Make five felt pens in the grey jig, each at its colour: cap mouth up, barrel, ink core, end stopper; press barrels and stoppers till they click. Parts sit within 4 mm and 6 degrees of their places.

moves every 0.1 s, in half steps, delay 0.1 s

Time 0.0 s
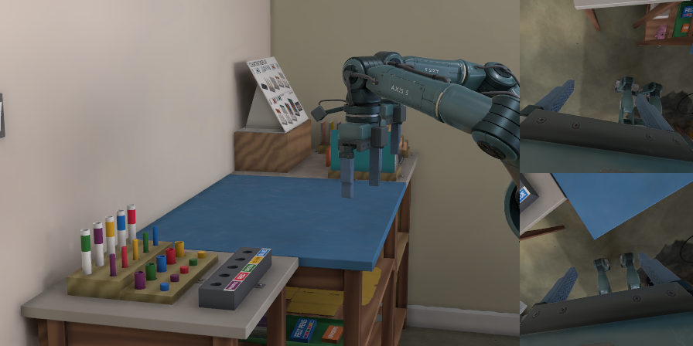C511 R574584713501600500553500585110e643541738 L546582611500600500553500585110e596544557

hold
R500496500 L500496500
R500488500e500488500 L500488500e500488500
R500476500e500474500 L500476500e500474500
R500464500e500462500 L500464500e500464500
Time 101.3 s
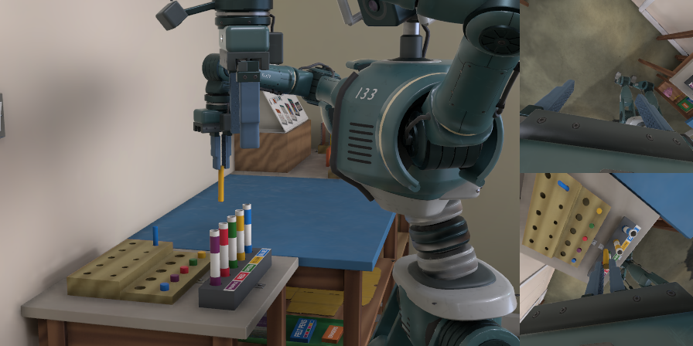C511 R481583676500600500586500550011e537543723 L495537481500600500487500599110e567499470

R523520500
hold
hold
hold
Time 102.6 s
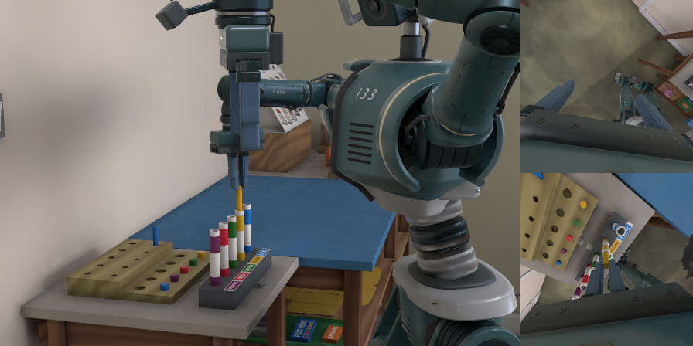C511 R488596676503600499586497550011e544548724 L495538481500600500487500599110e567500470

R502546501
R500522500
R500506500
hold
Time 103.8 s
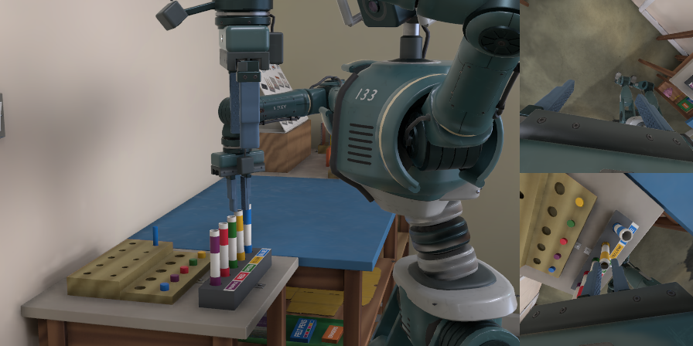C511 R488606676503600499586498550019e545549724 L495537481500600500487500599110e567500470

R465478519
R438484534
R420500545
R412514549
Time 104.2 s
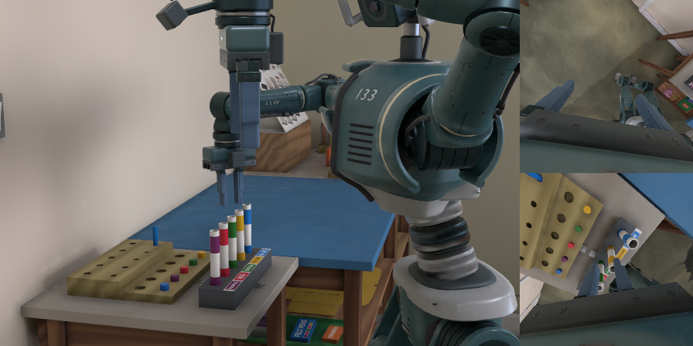C511 R481603680503600499587498550026e541547724 L495537481500600500487500599110e567500470

R412520549501500502500
R412526549
R414530550
R415534548e436476475
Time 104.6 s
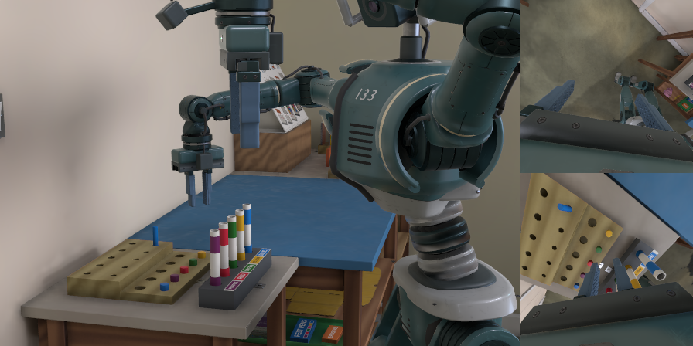C511 R463607691503600499587498550026e529541721 L495537481500600500487500599110e567500470

R417538548501500502500
R420540545
R427544541499500502500
R445540532
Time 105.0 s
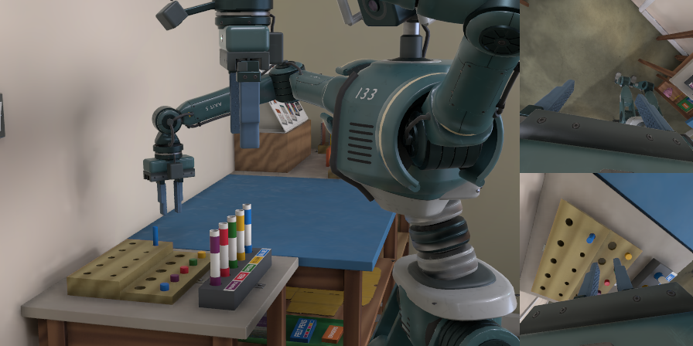C511 R445615701502600499587498550026e514538715 L495538481500600500487500599110e567499470

R467532519501500502500
R485518508501500502500
hold
hold
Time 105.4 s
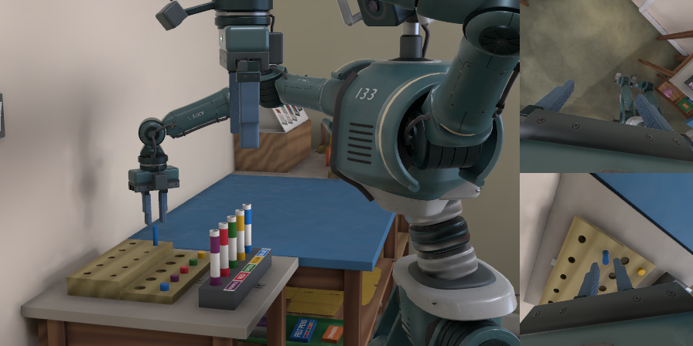C511 R437621705501600499587499550026e507540710 L495537481500600500487500599110e567499470

hold
R500510500
R500520500
R500520500
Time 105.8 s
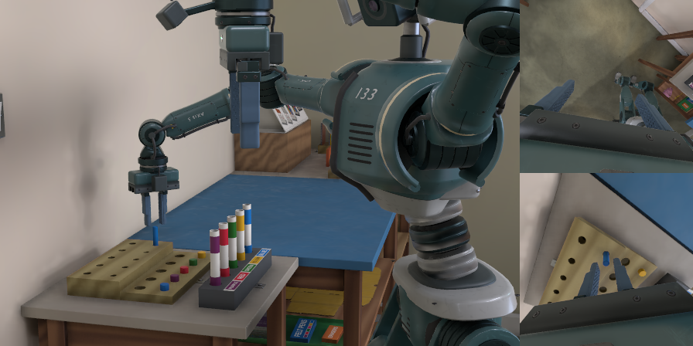C511 R437623705501600499587499550026e506541710 L495537481500600500487500599110e567499470

R500512500500500500482
R500502500
R500498500
hold
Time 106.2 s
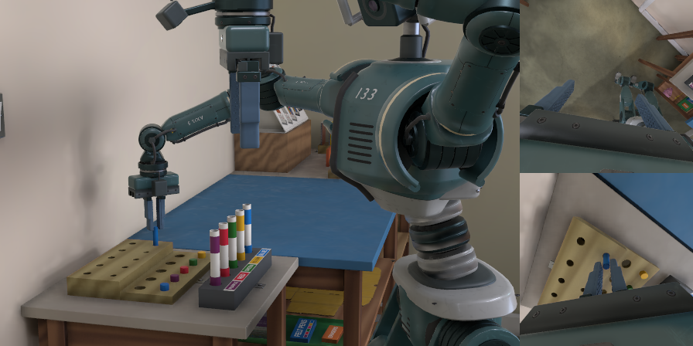C511 R437625705501600499587499550012e506542709 L495537481500600500487500599110e567499470

hold
hold
R500500500500500500496
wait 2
R500470500
R500436500
R502406499
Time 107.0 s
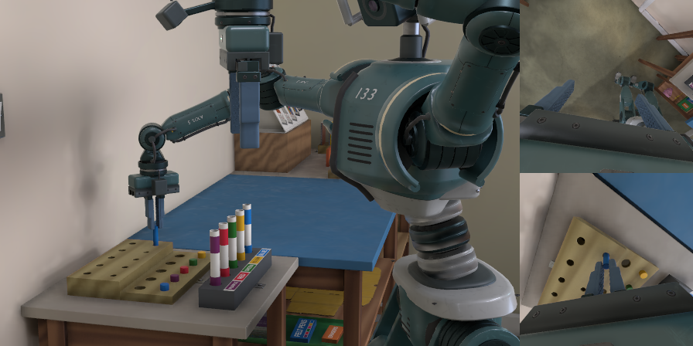C511 R437622705501600499587499550011e506541710 L495537481500600500487500599110e567499470

R509394498e523468513
R525392493e534470518
R545400488e551478525
R570416483
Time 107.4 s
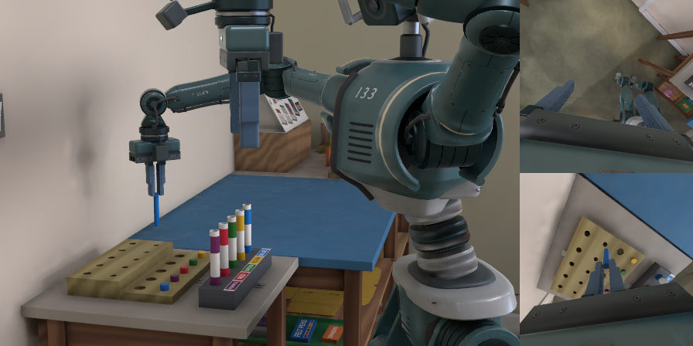C511 R439601705501600499587500550011e512535713 L495537481500600500487500599110e567499469

R588432478
R600450473
R607464471
R611478470
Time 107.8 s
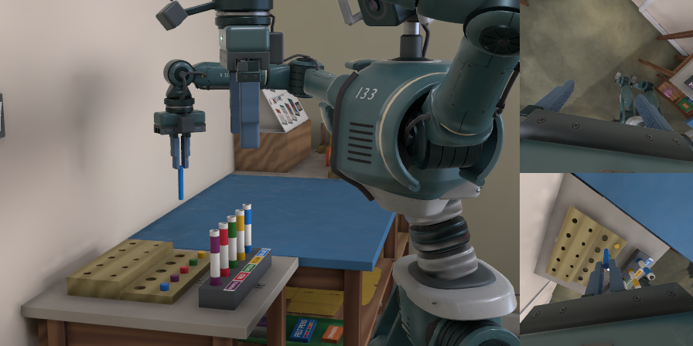C511 R456586700500600500587500550011e528537720 L495537481500600500487500599110e567499470

R613488469
R613500469
R607510471
R582520478
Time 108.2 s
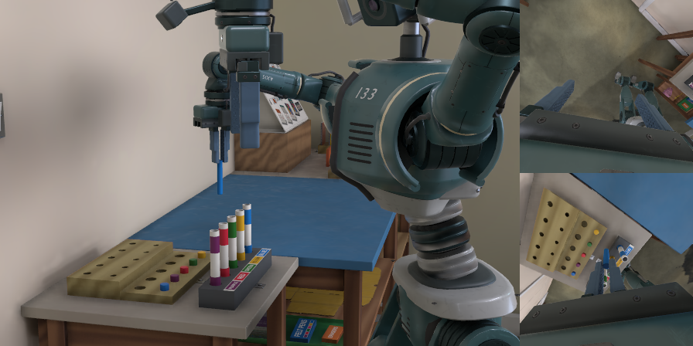C511 R479583694500600500587500550011e545548724 L495537481500600500487500599110e567499470

R553524484
R526516491499500498500
hold
R502502501
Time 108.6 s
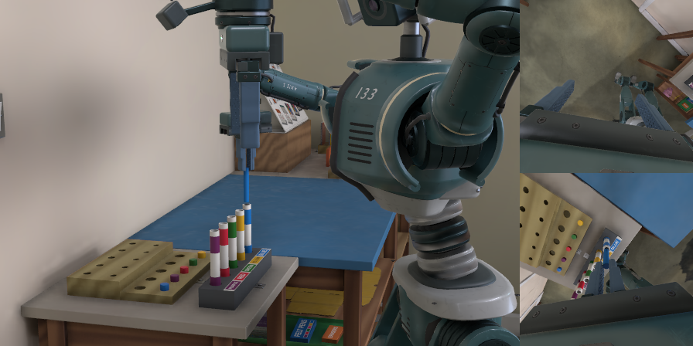C511 R492586690501600500587499550011e554555724 L495537481500600500487500599110e567499470

hold
hold
R498506499
R498514501e506490502
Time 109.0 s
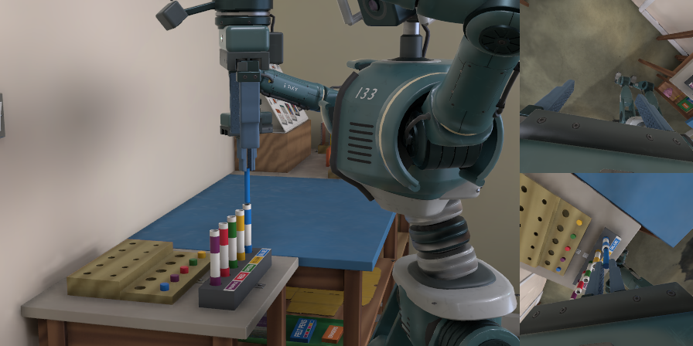C511 R492586691501600499587499550011e555555724 L495537481500600500487500599110e567499470

R498528501e510488501
R500544500
R500562500
R499576502
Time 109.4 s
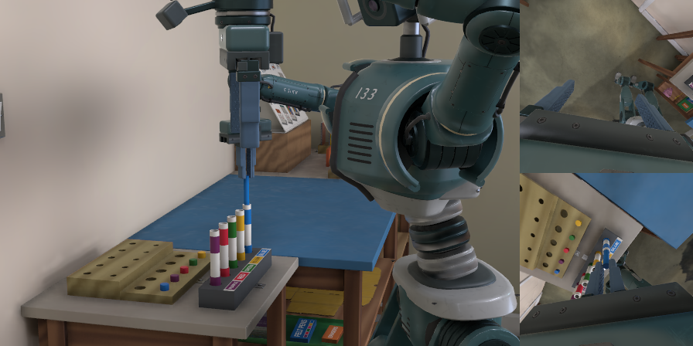C511 R492592691501600499587499550011e556553724 L495537481500600500487500599110e567499470

R499566502
R500546500
R500522500
hold
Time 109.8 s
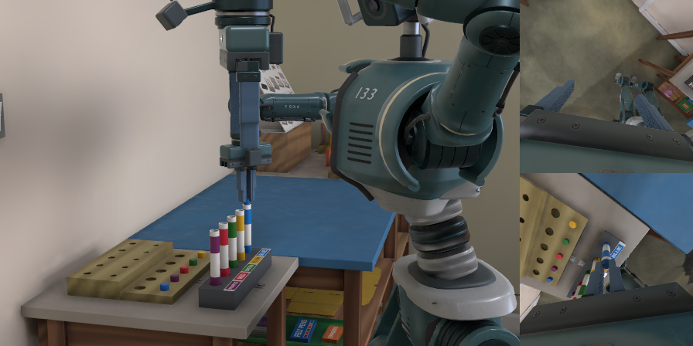C511 R492605691501600499587499550011e559553724 L495537481500600500487500599110e567499469

hold
R500500500500500500510
R500500500500500500508
hold
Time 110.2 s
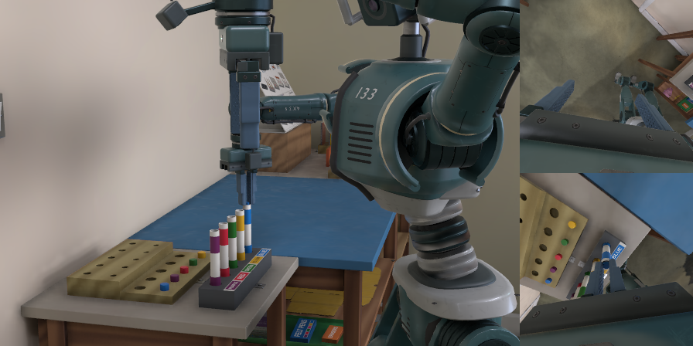C511 R492606691501600499587499550016e559553724 L495537481500600500487500599110e567499469

hold
hold
hold
R490482491500500500514
R477466479
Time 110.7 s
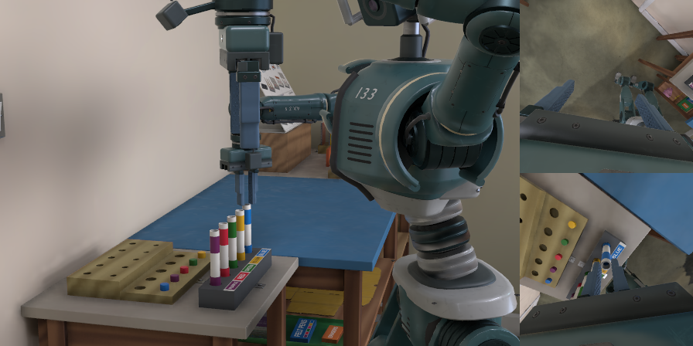C511 R492606691501600499587499550019e559553724 L495537481500600500487500599110e567499469

R452478457
R431502436
R422524427
R421534429
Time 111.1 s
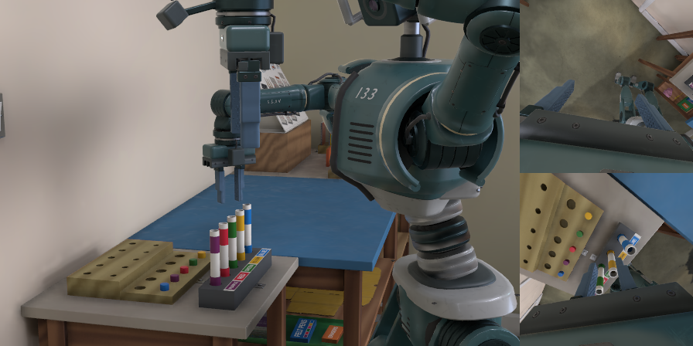C511 R481603680501600500587499550033e544547724 L495537481500600500487500599110e567499470

R425544430e385460466
R429552431e388466456
R431560438
R436572441
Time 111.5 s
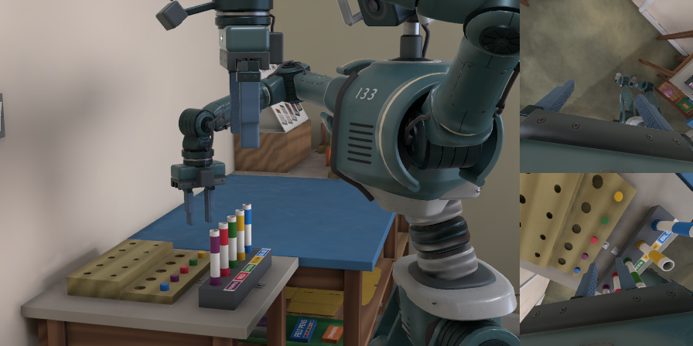C511 R465613666502600500587499550033e519538717 L495537481500600500487500599110e567499470

R446582451
R457586460
R473574478
R488554490
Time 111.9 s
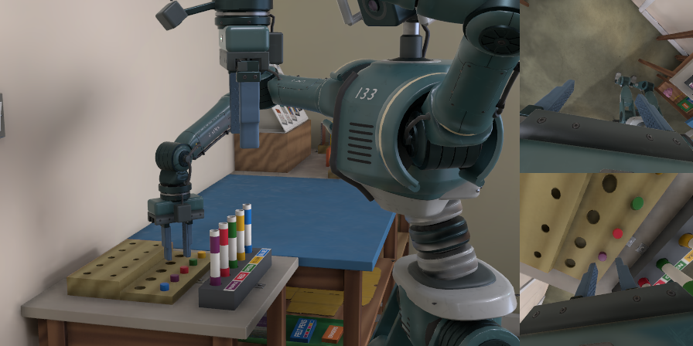C511 R455630656502600500587498550033e501540706 L495537481500600500487500599110e567499470

R496528499
hold
hold
hold
hold
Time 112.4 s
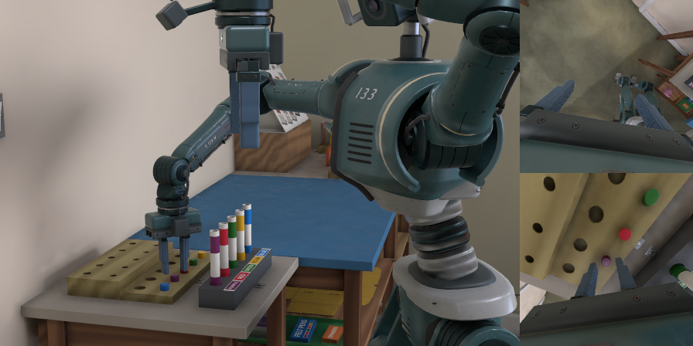C511 R454635656501600500587499550033e498543703 L495537481500600500487500599110e567499470

R500514500
R500526500
R500524500
R500514500500500500467
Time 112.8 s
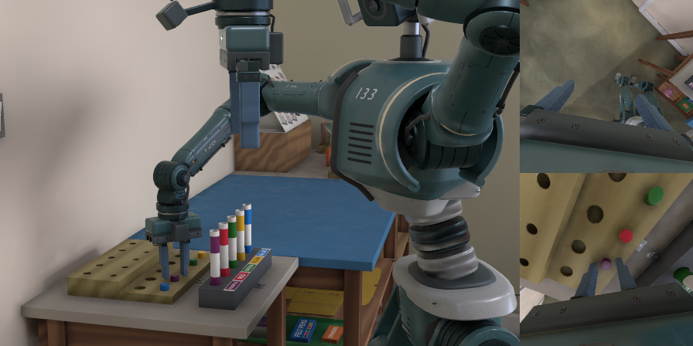C511 R454638656501600500587499550033e498544703 L495537481500600500487500599110e567499470

R500504500
hold
hold
hold
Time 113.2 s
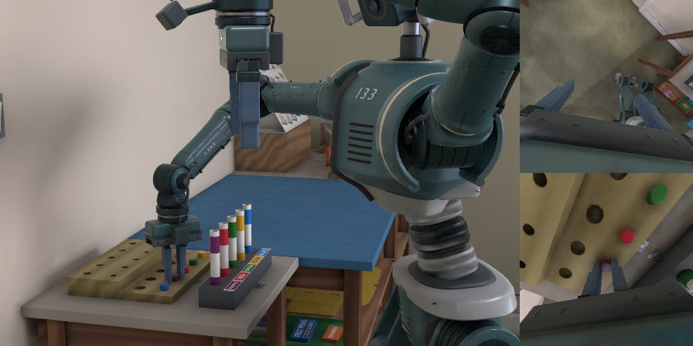C511 R454639656501600500587499550018e497545702 L495537481500600500487500599110e567499470

R502472501e505482506 Le500500500
R503444497
R512420489
R523408480
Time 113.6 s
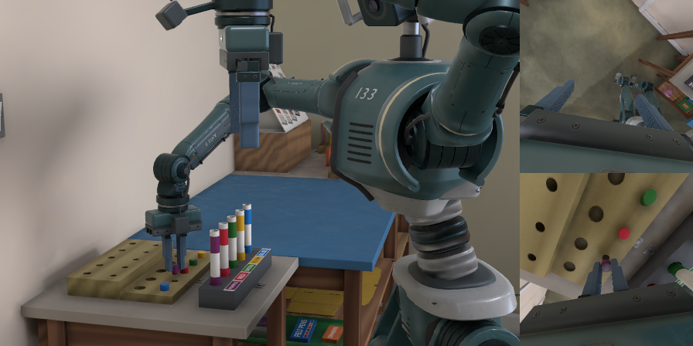C511 R454631655501600500587499550018e498542703 L495537481500600500487500599110e567499470

R534406468
R543412461
R551420455e510466503
R557426448
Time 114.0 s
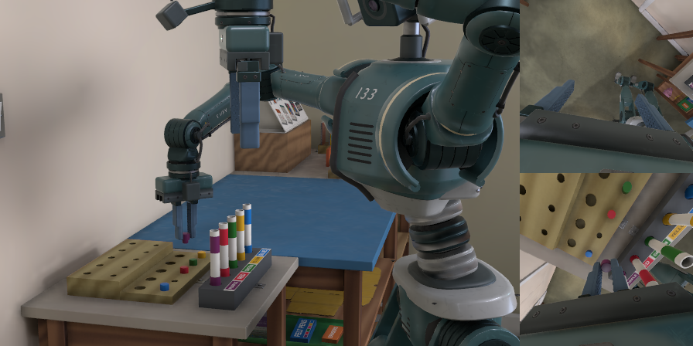C511 R462612648501600500587500550018e503536707 L495538481500600500487500599110e567499470

R561438443
R561452443
R547480455
R529506473
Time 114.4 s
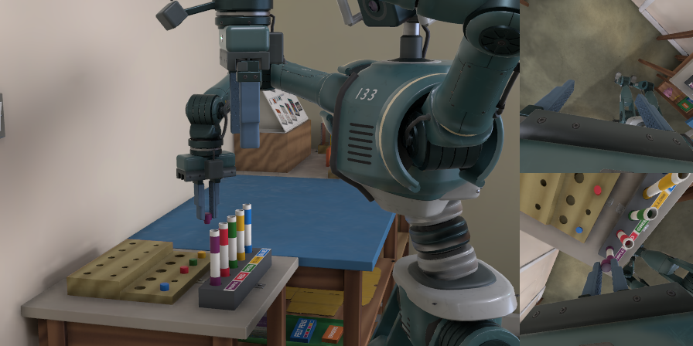C511 R474600637501600500587499550018e502530705 L495537481500600500487500599110e567500470

R514514487
hold
hold
hold
R498506501
